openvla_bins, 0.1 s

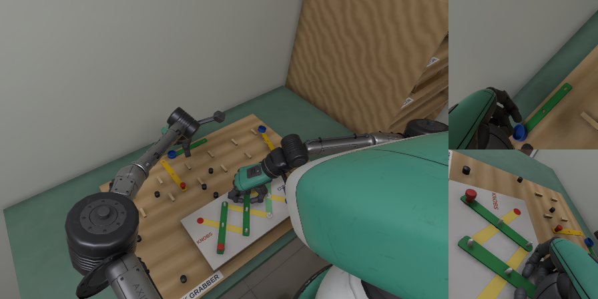R 63 150 785, 0 71 70, -100 -1 1, 7, tips 18 31 107, 18 61 108, 7 45 62, -10 43 56, -22 42 51. L -129 -4 872, -2 68 73, 40 67 -62, 19, tips 17 -23 107, 17 -71 108, 7 -44 74, -10 -40 66, -22 -39 59. Base. Camera 1502, 2 -68 -73

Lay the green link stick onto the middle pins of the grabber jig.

128 126 127 128 128 128 39 127 124 128 127 133 128 128 127 132 128 127 130 128 127 129 126 127 142 129 120 120 49 128 128 128 128 128 128 128 128 128 128 128 128 128 128 128 128 128 128
